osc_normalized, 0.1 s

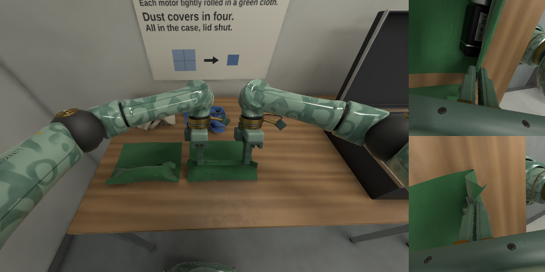R 452 -121 81, -41 -3 -91, -91 -7 41, 2. L 444 33 79, -43 -3 -90, -90 -8 43, 6. Base. Head 3 49. Camera 165 4 521, 66 3 -75, 5 -100 0

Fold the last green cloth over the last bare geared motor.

[0.041, 0.003, -0.038, -0.007, 0.060, 0.001, 0.95, 0.038, 0.003, -0.041, -0.006, 0.062, 0.000, 0.91, 0.000, 0.000, 0.000, 0.000, 0.000]
